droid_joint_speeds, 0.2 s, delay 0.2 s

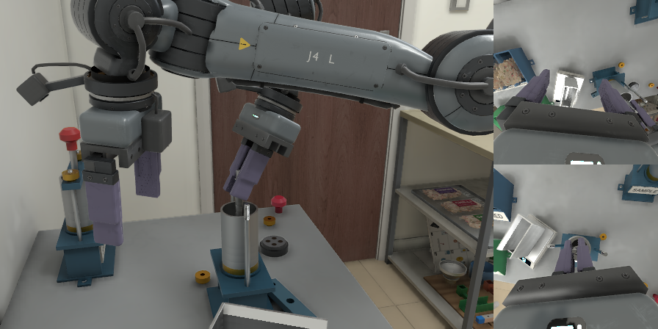R joints 79 21 -111 106 -53 -43 -31, 468 -25 216, 47 15 -87, 29 -96 0, 12. L joints 39 -7 -17 67 40 -106 135, 618 120 268, 4 -9 -99, -40 -91 7, 94. Torso joints 558. Camera 588 614 496, -19 -92 -35, -98 21 -1

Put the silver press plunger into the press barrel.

[0.00, 0.00, 0.00, 0.00, 0.00, 0.00, 0.00, 0.53, 0.00, 0.00, 0.00, 0.00, 0.00, 0.00, 0.00, 0.00, 0.000]
